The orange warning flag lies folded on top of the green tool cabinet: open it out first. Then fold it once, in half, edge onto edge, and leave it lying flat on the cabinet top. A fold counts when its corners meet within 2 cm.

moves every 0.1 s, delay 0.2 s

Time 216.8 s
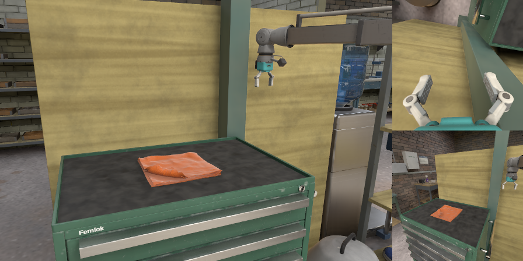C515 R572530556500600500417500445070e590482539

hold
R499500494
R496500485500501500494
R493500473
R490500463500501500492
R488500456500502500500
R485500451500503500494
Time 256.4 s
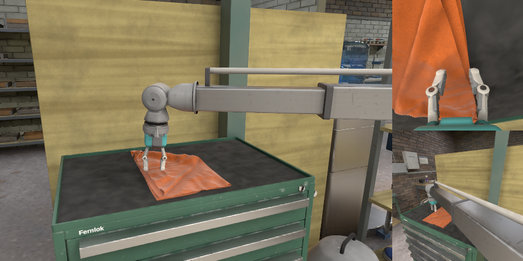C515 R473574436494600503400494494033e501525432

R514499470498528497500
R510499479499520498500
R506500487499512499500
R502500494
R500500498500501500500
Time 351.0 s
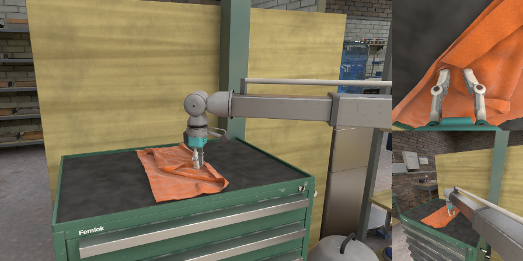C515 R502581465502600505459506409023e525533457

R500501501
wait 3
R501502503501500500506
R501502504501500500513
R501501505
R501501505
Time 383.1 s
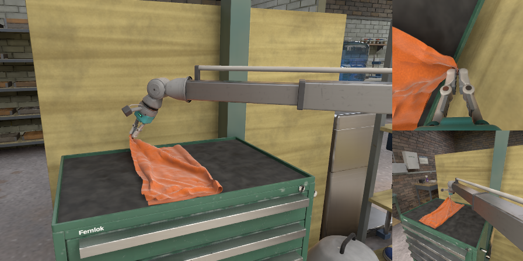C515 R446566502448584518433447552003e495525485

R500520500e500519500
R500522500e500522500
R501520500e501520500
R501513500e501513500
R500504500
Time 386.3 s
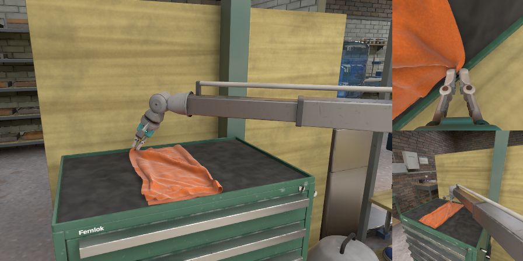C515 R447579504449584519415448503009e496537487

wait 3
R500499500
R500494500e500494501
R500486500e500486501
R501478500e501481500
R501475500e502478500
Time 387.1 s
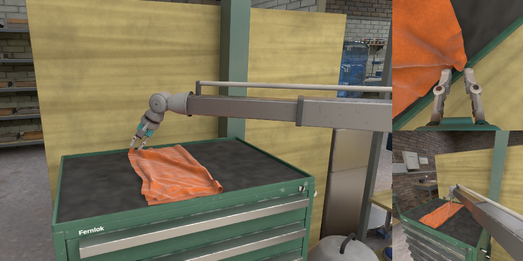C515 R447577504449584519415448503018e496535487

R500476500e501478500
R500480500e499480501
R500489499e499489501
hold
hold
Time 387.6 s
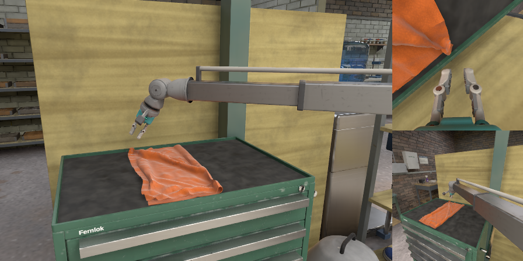C515 R447565504449584519415448503018e496524487

hold
hold
R507502502500498496500
R515506505500495492504
R524508508500492489500
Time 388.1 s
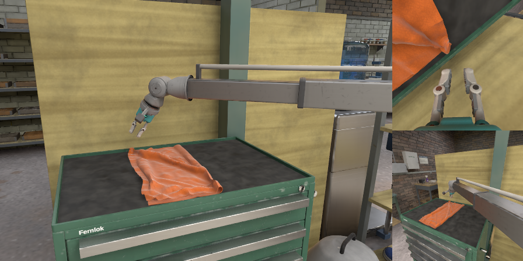C515 R447566504450584518414448503018e496524487

R531510510500491486506
R537510511499489484500
R539509512498488482503
R540508513498487482500
R539506512497487482500
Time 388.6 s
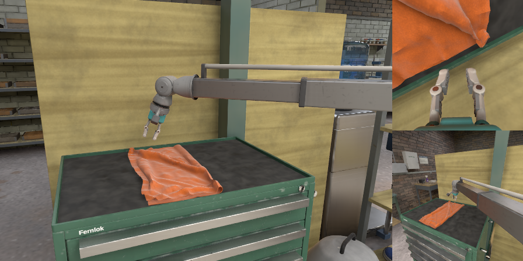C515 R461570508467594512406468489024e501524494

R535504510497489484500
R528502509497491487503
R519501506497493491500
R512501503498496495500
R506500501499498498500
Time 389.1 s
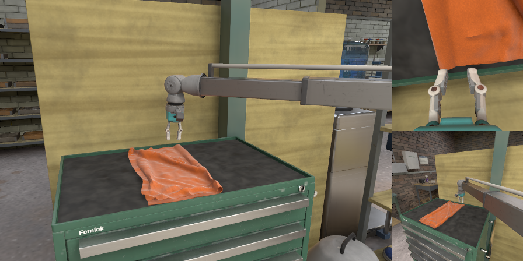C515 R482573515496600501405497468030e507524504

R502500501500499499500
hold
R499500500
hold
hold
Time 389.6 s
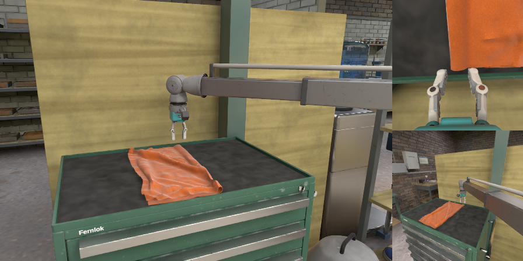C515 R484573515500600500406500465030e508524505

R496499499500500500497
R493499498
hold
R499500499
hold
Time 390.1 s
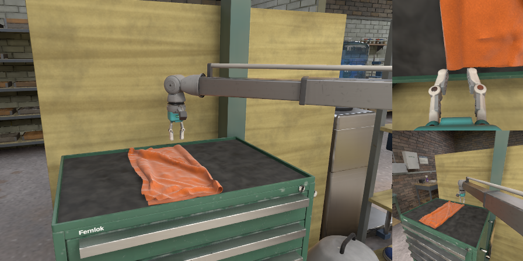C515 R482573515500600500406500465027e506524505

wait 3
R500502500
R500509500e500509500
R500516500e500516500
R500519500e500519500
R500515500e500516500
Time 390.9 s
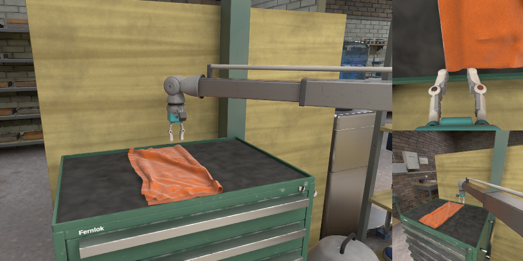C515 R482576515500600500406500465027e506528504

R500508500e500508500
hold
hold
hold
R502499501
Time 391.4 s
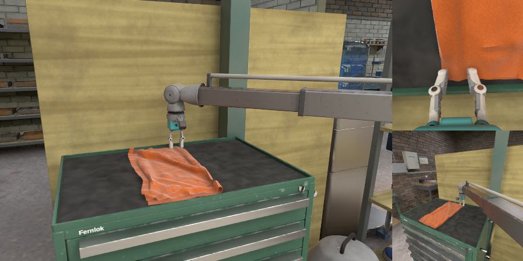C515 R482581515500600500406500465027e506532505

R505499501500500500490
R506500502500500500490
R506500502500500500490
R504500502500500500490
R502499501500500500491
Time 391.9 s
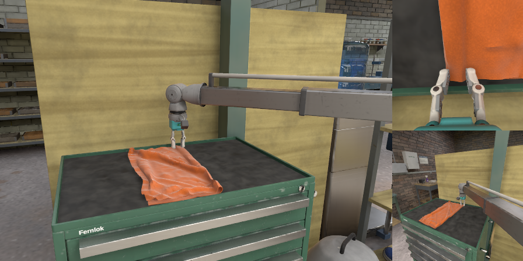C515 R484581515500600500406500465017e508532505

R500499500500500500493
R500500500500500500495
hold
hold
hold
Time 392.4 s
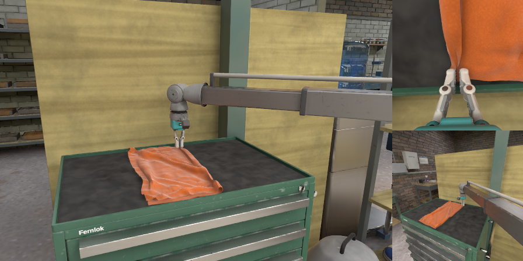C515 R485581516500600500406500465004e508532505

R500500500500500500490
R500497500
R500494500e500494500
R500493501e500493500
hold
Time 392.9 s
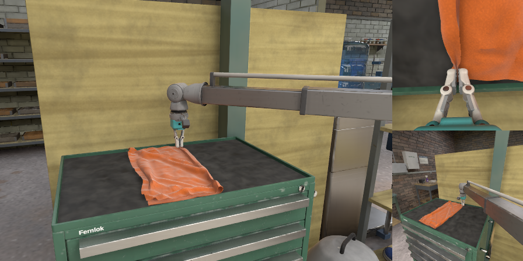C515 R485580516500600500406500465002e508531505

hold
hold
hold
R504500501
R507500502
R508499503
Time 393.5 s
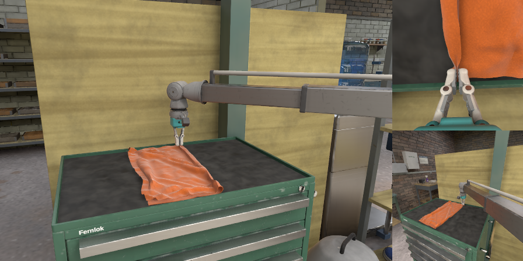C515 R485579516500600500406500465002e509530506

R508499503
hold
hold
hold
hold
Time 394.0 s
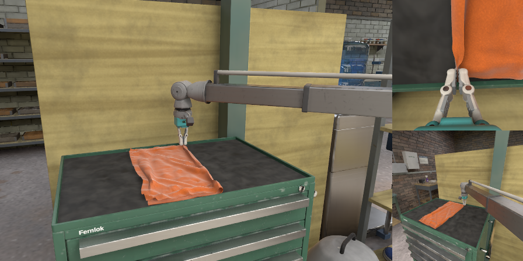C515 R488579517500600500406500465002e512530506

hold
R500500500500500500514
hold
hold
hold
hold
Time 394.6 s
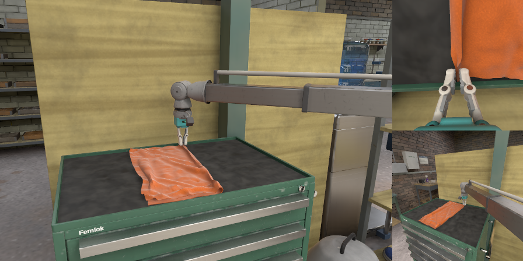C515 R488579517500600500406500465008e511530506

hold
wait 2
R501498500
R501493500e500493500
R500488500e500489500
R500489500e499489500
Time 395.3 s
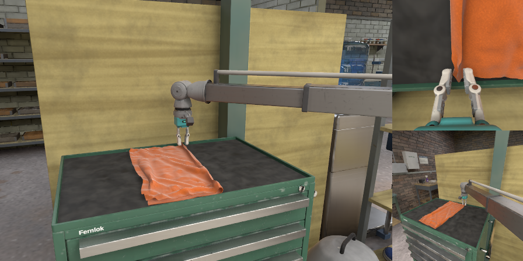C515 R488578517500600500406500465016e512530506

hold
hold
R499500492500500500503
R498499483500500500507
R497499473
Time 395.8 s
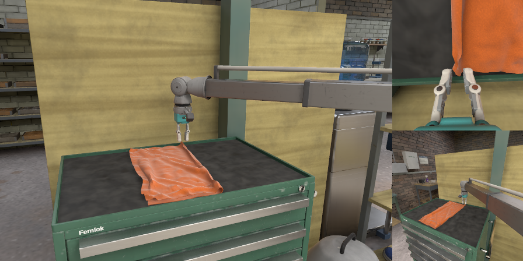C515 R488575516500600500406500465017e511526505

R497500468500501500506
R497500467
R497500471500500500500
R498499479
R499499487
